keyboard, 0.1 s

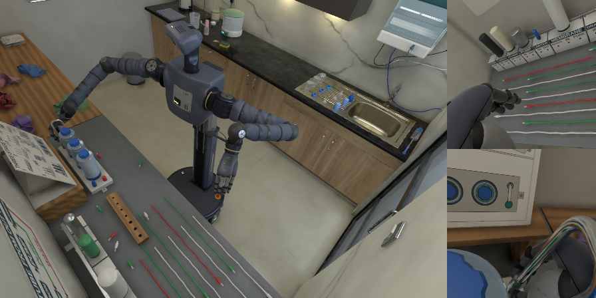R -832 1129 1013, 10 95 -28, -98 5 -18, 10, tips 16 34 124, 24 59 125, 7 59 125, -10 43 56, -22 42 51. L 82 868 610, 0 100 0, 27 0 96, 96, tips 15 12 123, 21 -106 124, 4 -106 125, -13 -107 122, -28 -104 102. Base. Camera 2079, 8 74 67, 99 -11 0

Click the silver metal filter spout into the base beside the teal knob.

R> a1 r3 x10
